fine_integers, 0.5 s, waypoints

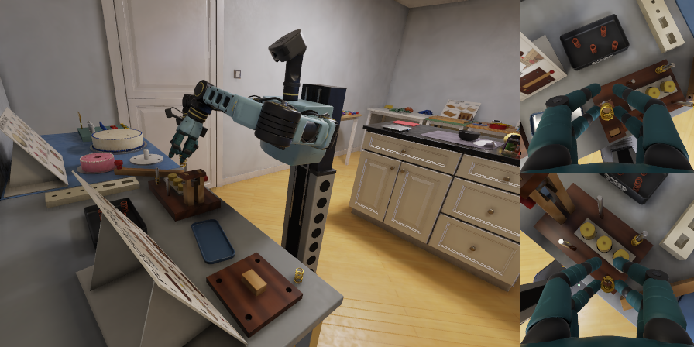R 448 -165 154, 29 37 -88, 79 -61 -1, 14, tips 19 -15 130, 19 16 131, -19 17 130, -19 -16 131. L 501 46 219, 45 -8 -89, -19 -98 0, 14, tips 19 14 130, 19 -16 131, -19 -17 131, -19 17 131. Base. Camera 616 859 494, -43 -82 -38, -90 44 7
44799,-16528,15358,-25640,-12499,-6397,1433,1858,-1485,13012,1857,1569,13054,-1857,1701,13049,-1857,-1589,13080,50140,4571,21924,29978,-2920,7356,1425,1857,1429,13004,1857,-1617,13073,-1857,-1700,13061,-1857,1656,13077,0,0,0

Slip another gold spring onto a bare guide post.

44796,-16582,15347,-25648,-12469,-6413,1436,1858,-1486,13008,1857,1597,13086,-1857,1501,13038,-1857,-1351,13007,54386,-3577,15902,30110,-2114,7487,1428,1857,1433,13001,1857,-1608,13078,-1857,-1596,13077,-1857,1550,13099,15,-15,-1
